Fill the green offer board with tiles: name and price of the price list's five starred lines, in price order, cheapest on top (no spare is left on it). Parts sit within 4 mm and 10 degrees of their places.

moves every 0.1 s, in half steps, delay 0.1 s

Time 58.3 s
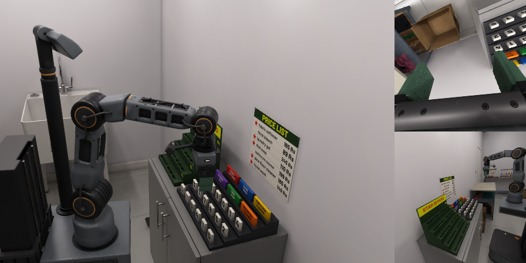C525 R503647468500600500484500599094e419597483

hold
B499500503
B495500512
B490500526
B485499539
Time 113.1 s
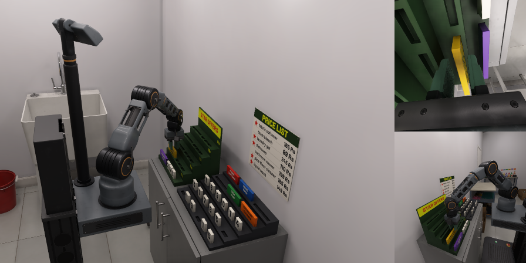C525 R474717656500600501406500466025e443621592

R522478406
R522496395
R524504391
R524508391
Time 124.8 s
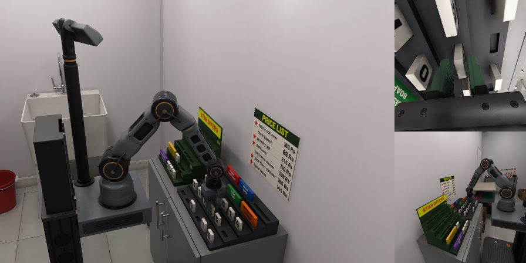C525 R519733547500600501406500466025e469615544

hold
hold
R500500500500500500475
hold
hold
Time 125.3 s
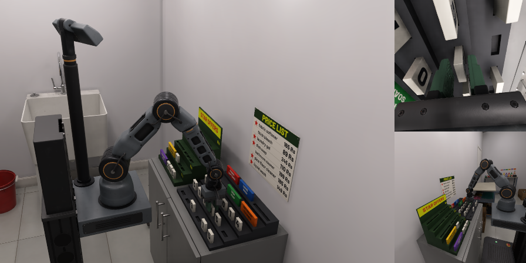C525 R519734547500600501406500466015e469615544

hold
hold
hold
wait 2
R500480500
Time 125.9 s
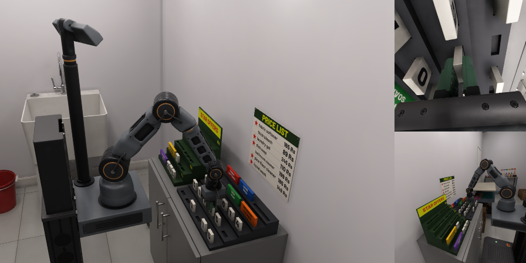C525 R519734547500600501406500466011e469615544

R498458501
R494436511
R488424526
R478430554
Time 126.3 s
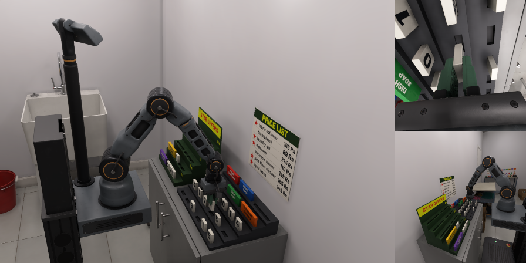C525 R518721550500600501406501466011e460608544

R468444576
R465466590
R460482597
R460494599
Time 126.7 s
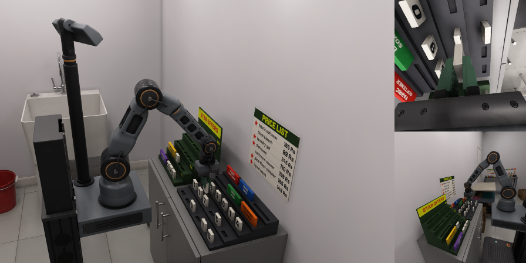C525 R510712569501600500406501466011e451604550

R460498602
R460500602
R460500602
R460500602
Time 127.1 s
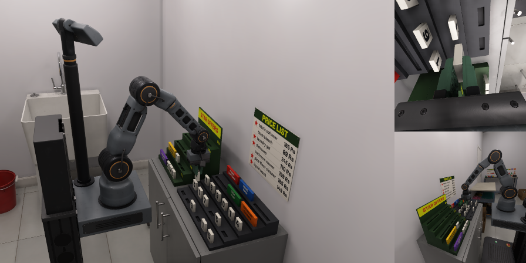C525 R501712591500600500406500466011e447604558

R460500602
R460502602
R460502602
R460504602
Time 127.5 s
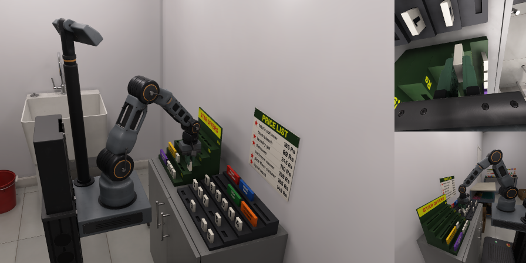C525 R492712612500600500406500466011e446606567

R460508602
R463522594
R466534583
R479540555
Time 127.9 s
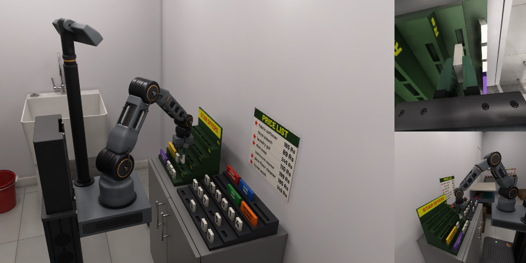C525 R483716633500600500406500466011e445612578

R491540526
R498526507
hold
hold
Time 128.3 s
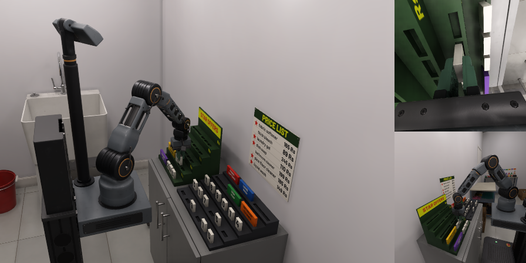C525 R482722636500600501406500466011e447615582

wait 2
R500504500
R500508500
R500510500
R500510500
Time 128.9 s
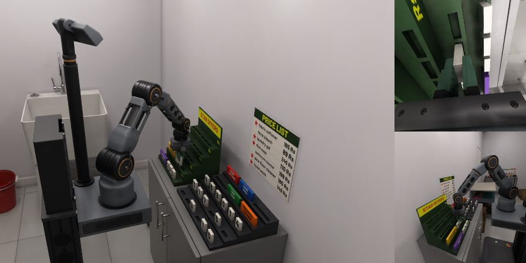C525 R482723636500600501406500466011e447615583

R500510500
R500510500
R500512500
R500510500
